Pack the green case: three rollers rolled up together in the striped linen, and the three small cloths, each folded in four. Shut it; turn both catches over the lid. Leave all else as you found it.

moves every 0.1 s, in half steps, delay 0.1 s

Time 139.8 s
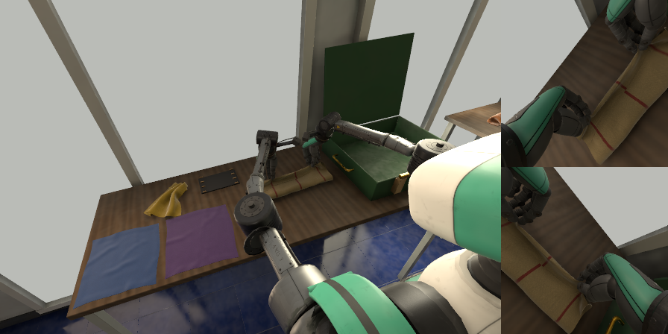C539 R551662446516595475447530580000t518544623i524555626m504550625r488547622l473548610e611605375 L507660429502595470505470405000t517455622i522443625m505447624r487449622l473447610e498608337

R500506504 L501506503
hold
hold
hold
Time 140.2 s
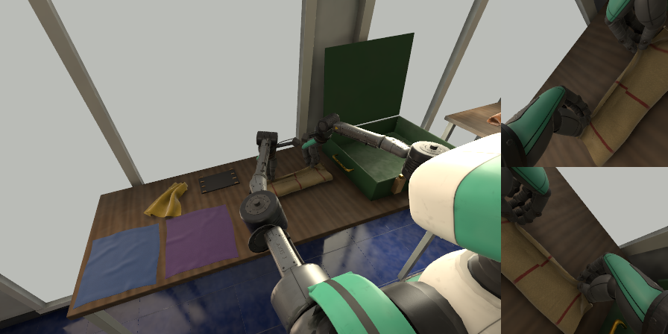C539 R551663447516595474448530580000t518544623i524555626m504550625r488547622l473548610e608605374 L507661430502595470505470405000t517455622i522443625m505447624r487449622l473447610e500608337

hold
hold
R501500503505500503500 L496500502504500500500
R500500504510500506500 L495502504512500500500
R502502504512500507500 L497504505516500500500
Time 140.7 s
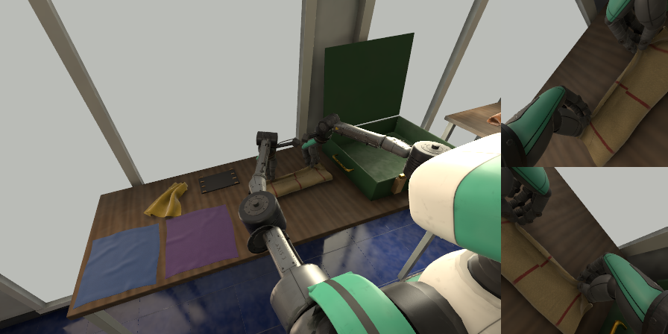C539 R551663447515596477447528580000t518544623i524555626m504550625r488547622l473548610e610605374 L507661430502596472505472404000t517455622i522443625m505447624r487449622l473447610e499609337

R502502504512500507500 L497502505515500502500
R502502504510500506500 L496502502513500501500e471502486
R501502503508500507500 L497502501509500501500
R502502501504500505500 L497500501507500500500
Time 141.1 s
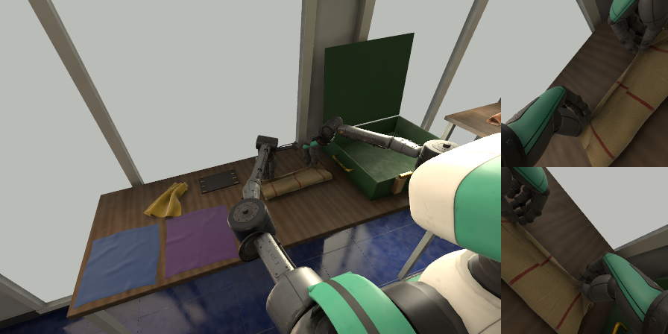C539 R551664448510598485446518582000t518544623i524555626m504550625r488547622l473548610e620606376 L507662432501598482505482402000t517455622i522443625m505447624r487449622l473447610e492610333

L500500500503500499500
hold
R500498500
hold
Rt500520490i496485493m501495497r500502500l499502500 Lt501484493i498514495m500503499r500499500l499498500
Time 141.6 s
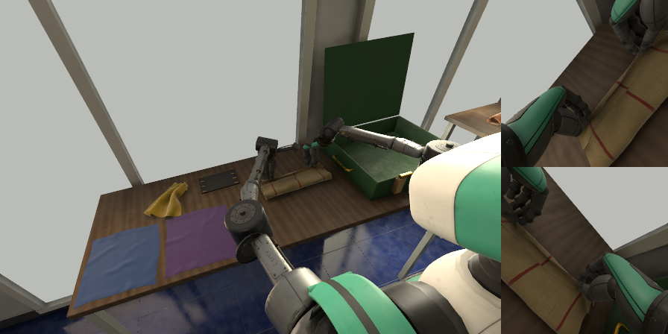C539 R551664449509599485446517582000t518544623i524555626m504550625r488547622l473548610e621606377 L507662432501599483505483402000t517455622i522443625m505447624r487449622l473447610e491611333

Rt499506497i497495497m500504500r499508500l499506500 L498498499t500497498i499504497m500496500r500493500l499492500
R500498500502500501500t498489500i498509499m500512500r499517500l499517500 L498498499502500501500t499513502i499494499m500489501r500487500l499487500
R500496500t498482502i498513500m500512500r500514500l500521500 Lt498519503i500490500m500487502r501490500l500489500
R501496498503500502500t498480502i499512500m500514501r501508499l501514500 L500498500503500499500t498519503i500490501m500489501r500491500l500493500
R499496497t499490501i500506500m500508501r501506500 L501496498503500499500t499510501i500495501m500495501r500494500l501494500
